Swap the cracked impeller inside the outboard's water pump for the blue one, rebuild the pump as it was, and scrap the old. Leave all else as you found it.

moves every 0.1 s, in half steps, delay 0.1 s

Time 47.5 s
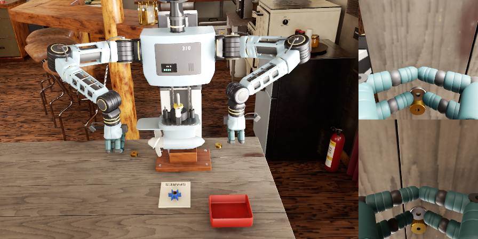C528 R429676511500600501502499600000t519494609i519507608m481514609r481486609e376593557 L546677520500600500498500400000t518506608i519493609m481486608r481513608e608593555

R501516502 Lt500500499
L501504502
hold
Lt500499500
hold
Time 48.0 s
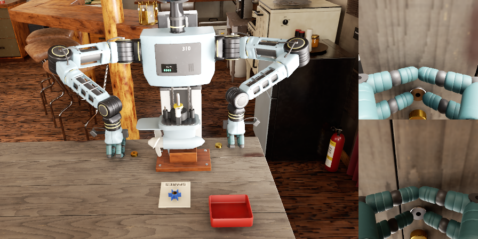C528 R429681511500600500502500600000t519494609i519507608m481514609r481486609e377594556 L546681520500600500498500400000t518506608i519493608m481486608r481513608e607595554

Li500501499
Rt500496500i500502500m500499499r500500499 Lt500503500i500497500m500499500r500501500
Rt500489501i500509501m500504500r500496500 Lt500510500i500491500m500496500r500505500
Rt500485501i500514501m500506500r500493500 Lt500514501i500487501m500493501r500507501
Rt500488500m500506500 Lr500507501
Rm500504500 Lt500506500
Rt500499500i500503500 Li500497500r500502500
